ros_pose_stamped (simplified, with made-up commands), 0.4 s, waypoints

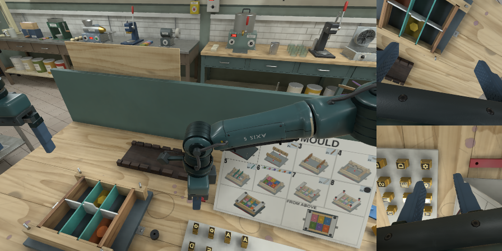R 410 -23 137, 0 0 -100, 100 0 0, 41. L 421 371 316, 1 0 -100, 0 100 0, 110. Base. Head 0 36. Camera 117 0 594, 81 0 -59, 0 -100 0
right_pose: {position: {x: 0.4103, y: -0.0228, z: 0.1365}, orientation: {x: -0.708, y: -0.706, z: 0.000, w: 0.001}}
right_gripper: {position: 0.0406}
left_pose: {position: {x: 0.4213, y: 0.3707, z: 0.3158}, orientation: {x: -0.001, y: 1.000, z: -0.001, w: 0.004}}
left_gripper: {position: 0.1100}
base: {forward: 0.0000, left: 0.0000, turn_left: 0.000}
head: {pan: -0.002, tilt: 0.628}

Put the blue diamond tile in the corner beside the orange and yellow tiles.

right_pose: {position: {x: 0.3752, y: -0.1341, z: 0.1388}, orientation: {x: -0.842, y: -0.540, z: -0.001, w: 0.001}}
right_gripper: {position: 0.0576}
left_pose: {position: {x: 0.4214, y: 0.3708, z: 0.3157}, orientation: {x: -0.001, y: 1.000, z: -0.001, w: 0.004}}
